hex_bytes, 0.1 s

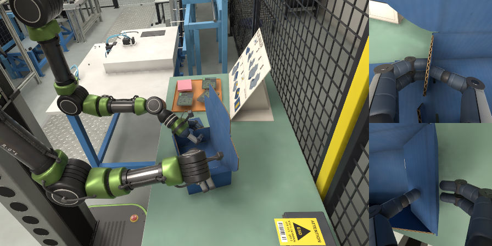R 2 734 572, 21 95 22, 26 16 -95, 31, tips 0 -25 130, 12 23 131, -12 23 131. L 7 757 812, 78 61 12, 11 5 -99, 0, tips 0 5 127, 12 -9 131, -12 -9 130. Base. Camera 788, -6 64 77, 100 10 0

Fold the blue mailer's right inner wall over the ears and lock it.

7EB7F88777837E1803C4580080E7FF800800800800800800800800800800800800FFF800800800800800800800800800800800800
